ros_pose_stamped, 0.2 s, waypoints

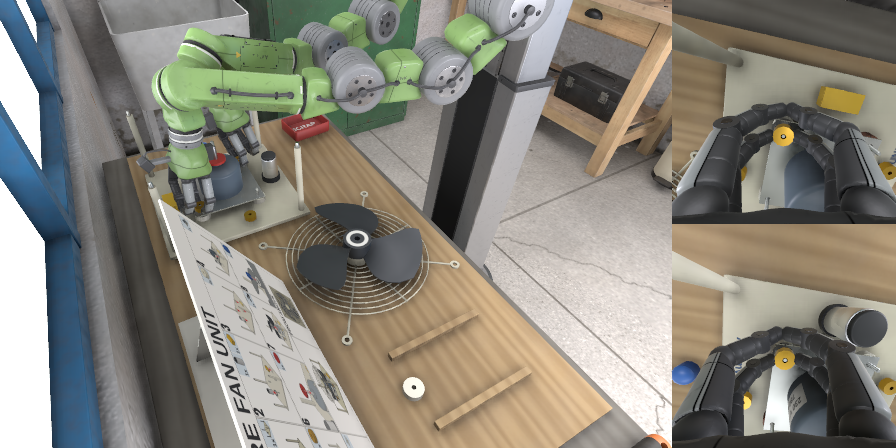R 579 4 58, -18 1 -98, -29 95 6, 0, tips 18 -7 142, 18 5 141, -18 19 146, -18 -17 146. L 718 152 57, 16 5 -99, 29 -96 0, 0, tips 18 8 142, 18 -4 141, -18 -18 145, -18 17 145. Base. Camera 672 859 630, -26 -67 -69, -94 35 1
right_pose: {position: {x: 0.5787, y: 0.0037, z: 0.0579}, orientation: {x: 0.150, y: -0.984, z: -0.017, w: 0.091}}
right_gripper: {position: 0.0000}
right_thumb: {thumb_x: 0.0184, thumb_y: -0.0073, thumb_z: 0.1423}
right_index: {index_x: 0.0184, index_y: 0.0046, index_z: 0.1410}
right_middle: {middle_x: -0.0184, middle_y: 0.0187, middle_z: 0.1456}
right_ring: {ring_x: -0.0184, ring_y: -0.0170, ring_z: 0.1455}
left_pose: {position: {x: 0.7184, y: 0.1516, z: 0.0572}, orientation: {x: -0.985, y: -0.149, z: -0.083, w: 0.012}}
left_gripper: {position: 0.0000}
left_thumb: {thumb_x: 0.0184, thumb_y: 0.0081, thumb_z: 0.1423}
left_index: {index_x: 0.0184, index_y: -0.0037, index_z: 0.1406}
left_middle: {middle_x: -0.0184, middle_y: -0.0175, middle_z: 0.1451}
left_ring: {ring_x: -0.0184, ring_y: 0.0172, ring_z: 0.1453}
base: {forward: 0.0000, left: 0.0000, turn_left: 0.000}

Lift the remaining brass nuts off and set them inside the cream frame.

right_pose: {position: {x: 0.5829, y: -0.0027, z: 0.0590}, orientation: {x: 0.375, y: -0.922, z: 0.005, w: 0.092}}
right_gripper: {position: 0.0144}
right_thumb: {thumb_x: 0.0184, thumb_y: -0.0170, thumb_z: 0.1467}
right_index: {index_x: 0.0184, index_y: 0.0168, index_z: 0.1465}
right_middle: {middle_x: -0.0184, middle_y: 0.0166, middle_z: 0.1466}
right_ring: {ring_x: -0.0184, ring_y: -0.0164, ring_z: 0.1468}
left_pose: {position: {x: 0.7146, y: 0.1583, z: 0.0573}, orientation: {x: -0.924, y: -0.374, z: -0.077, w: 0.031}}
left_gripper: {position: 0.0159}
left_thumb: {thumb_x: 0.0184, thumb_y: 0.0172, thumb_z: 0.1464}
left_index: {index_x: 0.0184, index_y: -0.0169, index_z: 0.1467}
left_middle: {middle_x: -0.0184, middle_y: -0.0166, middle_z: 0.1467}
left_ring: {ring_x: -0.0184, ring_y: 0.0168, ring_z: 0.1468}
base: {forward: -0.0001, left: 0.0001, turn_left: 0.000}
